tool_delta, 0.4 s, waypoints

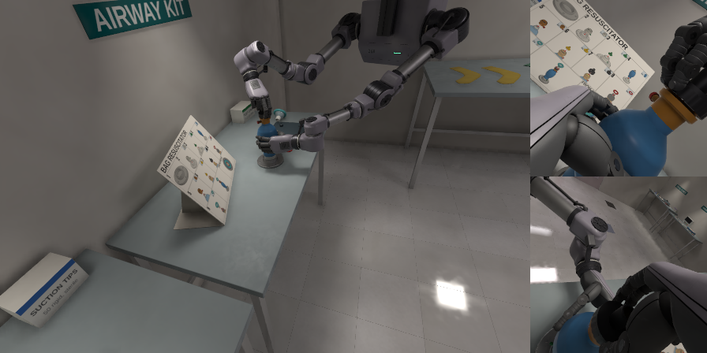R -53 408 990, 0 100 0, 39 0 -92, 46, tips 14 15 124, 23 77 125, 5 75 125, -11 40 60, -27 38 55. L -49 515 983, -48 16 86, 87 0 49, 87, tips 15 6 125, 25 -95 126, 5 -96 126, -15 -95 122, -37 -90 108. Base. Camera 654, -7 60 80, 99 12 0

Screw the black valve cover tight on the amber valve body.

R500501500500500599485t503527494i499486497m500486496r500501497l500500498 L499500500500500500485t503458501i500524501m499519498r499508501l500500500 B499500500
